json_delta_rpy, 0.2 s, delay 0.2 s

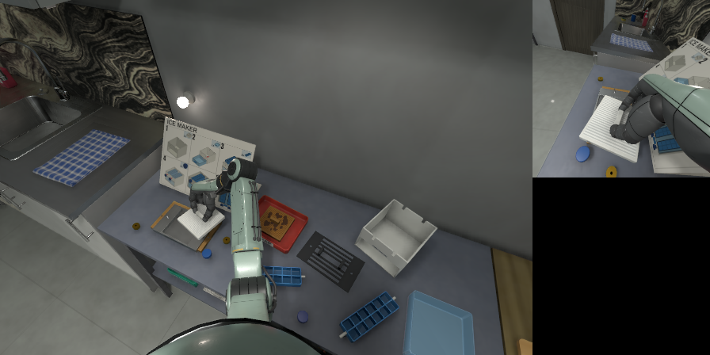R 668 33 142, -21 32 -92, 85 52 -1, 19, tips 20 30 149, 20 82 150, 8 54 75, -14 51 67. Base. Head -18 47. Camera 106 -25 881, 65 -21 -73, -31 -95 0

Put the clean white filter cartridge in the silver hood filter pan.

{"arm": {"position": {"x": 15.7, "y": 20.7, "z": -17.3}, "rotation": {"roll": 0.3, "pitch": -0.1, "yaw": 3.7}, "grip": 0.04}}
